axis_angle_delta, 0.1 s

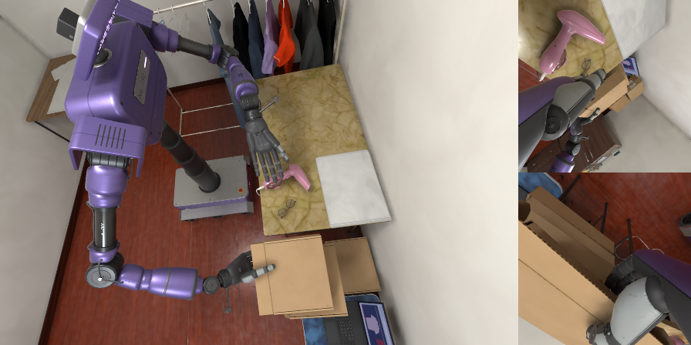R 531 -755 758, 98 17 8, 2 30 -95, 73, tips 25 29 217, 37 128 219, 8 129 219, -22 130 212, -48 126 191. L 612 -333 1128, 6 -96 26, -13 25 96, 51, tips 97 -182 130, 47 -251 170, 8 -269 179, -31 -254 170, -70 -215 149. Camera 677 -836 2111, -11 42 -90, 98 -9 -16

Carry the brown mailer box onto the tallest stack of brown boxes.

right position: 0.1 -2.0 -1.3; rotation: -0.95 -0.15 -0.27 3.8; gripper: 5.8; thumb: 0.3 1.3 -0.2; index: 0.0 -0.7 -0.1; middle: 0.0 -0.5 -0.1; ring: 0.0 -0.2 0.0; little: 0.0 0.1 0.0
left position: 0.0 0.0 0.0; rotation: -0.81 -0.59 -0.02 0.1; gripper: 5.1; thumb: 0.0 0.0 0.0; middle: 0.0 0.1 0.0
